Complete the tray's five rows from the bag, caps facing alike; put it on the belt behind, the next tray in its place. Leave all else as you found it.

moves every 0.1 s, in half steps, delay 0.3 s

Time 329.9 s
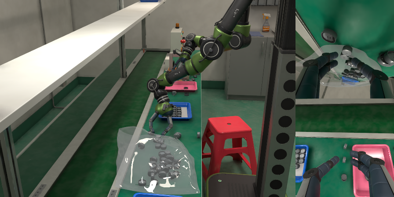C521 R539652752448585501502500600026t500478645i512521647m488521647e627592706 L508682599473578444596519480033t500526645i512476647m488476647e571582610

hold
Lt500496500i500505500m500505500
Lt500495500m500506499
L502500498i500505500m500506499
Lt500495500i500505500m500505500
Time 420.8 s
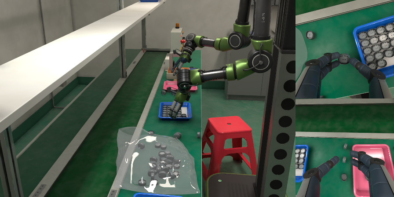C521 R540652752447585501502500600026t500478645i512521647m488521647e627592706 L532673636466594509543507590023t500520645i512480646m488480646e619592593

L553530635462470452500
L541528608460472451500
L530520579465478458500
L519510544479486472500
hold
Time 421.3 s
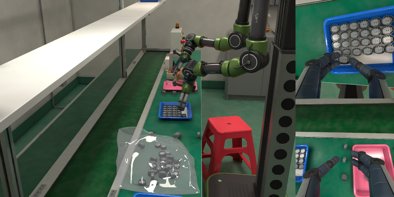C521 R539652752448585501502500600026t500478645i512521647m488521647e627592706 L544675663479597488525517595023t500520645i512480646m488480646e613592593

hold
L504498500500500498500
hold
L500498500
hold
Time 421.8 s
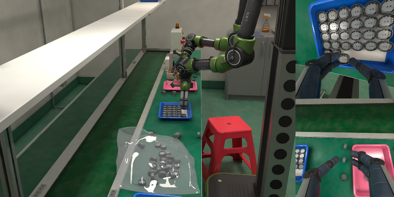C521 R539652752447585501502500600026t500478645i512521647m488521647e627592706 L547677670495596474521526594023t500520645i512480646m488480646e601591607

L502504498503496508500
L505516495507488521500
L509526493510482531500
L511532493510482531500
L507530495507486525500
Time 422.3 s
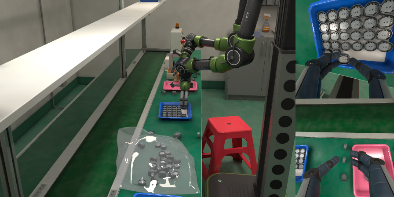C521 R539652752448585501502500600026t500478645i512521647m488521647e627592706 L547677670494597475520526594023t500520645i512480646m488480646e601591607

L506524497
L502516498t500497499i500504499m500503499
Lt500501500i500501500m500501500
Lt500501500i500498500m500498500
L502500498t500502500i500497500m500497500
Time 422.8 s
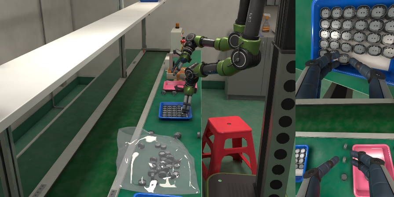C521 R539652752447585501502500600026t500478645i512521647m488521647e627592706 L548683669480595478506524597023t500520645i512480646m488480646e606592602

hold
hold
Lm500499500
Lt500501500m500499500
hold
